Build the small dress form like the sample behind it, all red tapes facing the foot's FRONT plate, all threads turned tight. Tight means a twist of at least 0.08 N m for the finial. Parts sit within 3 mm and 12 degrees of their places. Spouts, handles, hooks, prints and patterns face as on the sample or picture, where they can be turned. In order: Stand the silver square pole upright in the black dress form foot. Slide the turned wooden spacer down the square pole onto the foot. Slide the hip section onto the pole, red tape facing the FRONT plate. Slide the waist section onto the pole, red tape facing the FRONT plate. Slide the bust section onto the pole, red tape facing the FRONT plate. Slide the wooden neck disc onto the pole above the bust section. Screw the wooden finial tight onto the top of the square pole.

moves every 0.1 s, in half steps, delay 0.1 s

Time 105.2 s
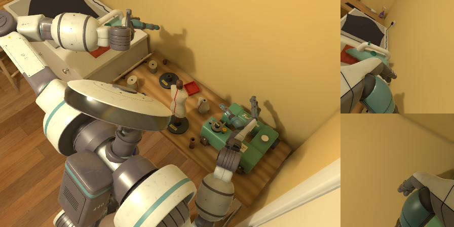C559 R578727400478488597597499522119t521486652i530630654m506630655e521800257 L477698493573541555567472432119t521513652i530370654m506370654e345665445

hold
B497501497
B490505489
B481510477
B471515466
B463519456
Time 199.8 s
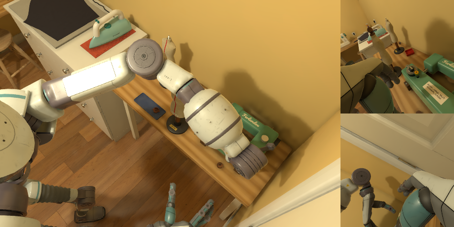C559 R521727303541488590591499458119t521486652i530630654m506630655e389800223 L559735347514599509553500415076t521490653i534394655m509393654e486649390

Lt500503500i499497500m500505499
Lt500509501i495489501m498522489
Lt500517500i493486501m498546465
Lt500519498i492483498m500544448
Lt500514498i492488497m501526458
Lm501508478
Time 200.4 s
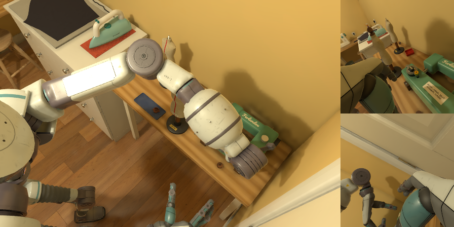C559 R521727303541488590591499458119t521486652i530630654m506630655e389800223 L559735348514599509553500415079t521509653i526376655m507443610e486649390

Lm501503491
Lm500500494
L500502500t500494501i500501500m500499495
L502510502t500490501i500504501
L504524502498498502500t500488501i500507502
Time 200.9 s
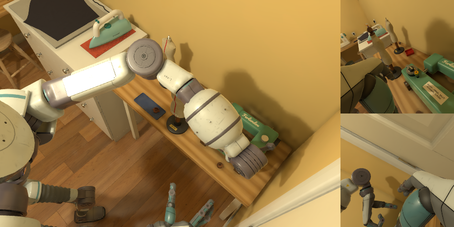C559 R521727303541488590591499458119t521486652i530630654m506630655e389800223 L559735348514599509553500415081t521510653i522372653m508445593e486649390

L506546504496496506500t500489500i500509501
L508570507495496508500t500490500i500511501
L510588507495496508500t500489500i500511500
L512596507493494508500t500490499i500510500
L511598509493494508500t501490494i500510500
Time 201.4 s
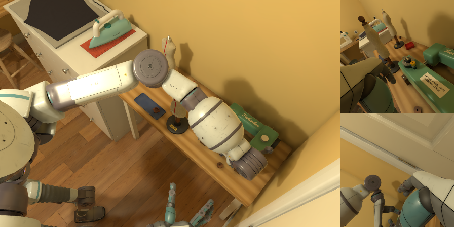C559 R521727303541488590591499458119t521486652i530630654m506630655e389800223 L560752349508600506556500417056t522492653i522387655m508445593e489660389

L511598509493494508500t502489486i500510494
L510592507493494508500t502489482i501511489e511562481
L508582507496496506500t501495489i502510484
L506558504496498504500t501496493i503509486
L504534504498498502500t500495497i499498503
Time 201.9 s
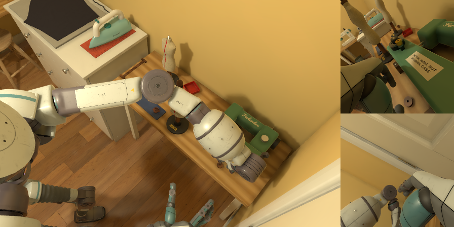C559 R521727303541488590591499458119t521486652i530630654m506630655e389800223 L563777350500600500560500420031t524477636i523406640m508445593e493678384

L502514502t500492497i499501506m500500498
L500506500500500500500t500500499i501502496m500501500
L500500500t500501500i501502492m500500501
Li501500493m500500501
Lt500499500i500499500
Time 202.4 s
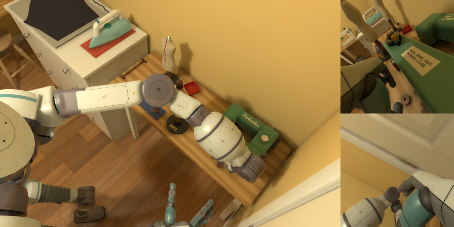C559 R521727303541488590591499458119t521486652i530630654m506630655e389800223 L563780351499600500561500421026t524473633i524408636m508446593e493682383

Lt500495499i500505500m500500497
Lt500499500i500502499m501500500
L500508502i501503499m500500501
L498520502i500501499
L496534504
L496542504500500498500
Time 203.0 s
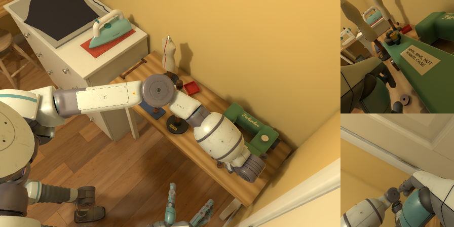C559 R521727303541488590591499458119t521486652i530630654m506630655e389800223 L563782351499600500561500421023t524472633i525411635m508445593e493683383

L496540504
L498532502
L500522502
L500518500
L500512500
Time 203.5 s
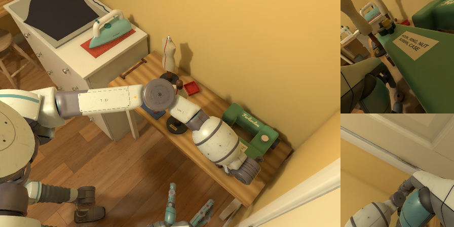C559 R521727303541488590591499458119t521486652i530630654m506630655e389800223 L562791352500600500561500421023t524472633i525412635m508445593e493688383

hold
hold
Lt500497500i500503500
Lt500495500i501505500
hold
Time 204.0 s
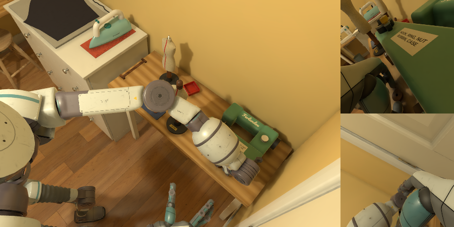C559 R521727303541488590591499458119t521486652i530630654m506630655e389800223 L562793352500600500561500421021t524471633i525413635m508445593e493689383

Li501505500
Li500505500
Lt500499500i500505500
Lt500498500i500505500
Lt500497500i501505500
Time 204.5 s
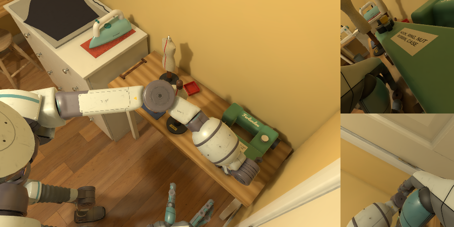C559 R521727303541488590591499458119t521486652i530630654m506630655e389800223 L562793352500600500561500421013t524466633i526421635m508445593e493689383

Lt500496500i501505500
Lt500500499i500501500
Lt500496498i500504498m500500497
Lt501493497i501506496m500501496
L500498500t501492497i501507496
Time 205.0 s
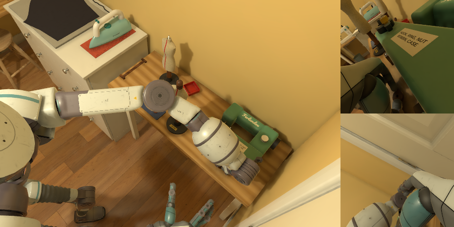C559 R521727303541488590591499458119t521486652i530630654m506630655e389800223 L562792352500600500561500421011t524465633i526423635m508445591e493689383

L500494500t501491497i502509496m500500496
L500488500m500500496
L500480500m500500496
L500476500m500500496
L500478500
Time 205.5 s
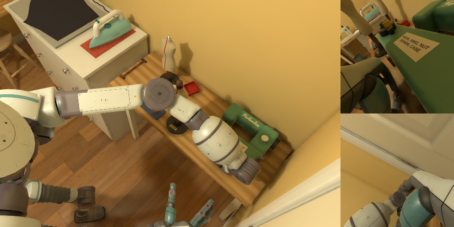C559 R521727303541488590591499458119t521486652i530630654m506630655e389800223 L562789352500600500561499421010t524465634i527423635m508446585e493687383

L500484500m500500496
L500492500
L500498500m500499497
hold
hold
L500490496500502496500
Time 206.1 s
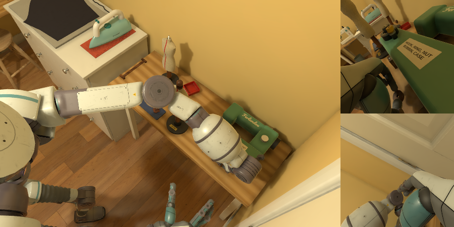C559 R521727303541488590591499458119t521486652i530630654m506630655e389800223 L562786352500600500561500421011t524465634i527423635m508445580e493685384

L499478490501504492500
L497456482503508486500
L493436478505514480500e491428519
L491416485506520476500
L490406501506524476500
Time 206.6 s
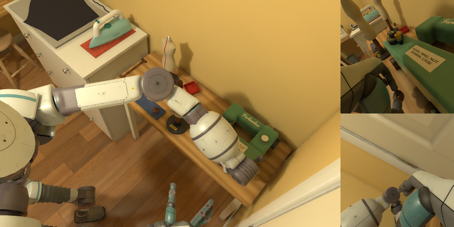C559 R521727303541488590591499458119t521486652i530630654m506630655e389800223 L562778348511599501555495417011t524465634i527423635m508445580e492675387

L487402519505526482500
L486404537505526486500
L485412551505526492500e458422565
L482418561504528496500e454430567
L482424567504528498500e447438573
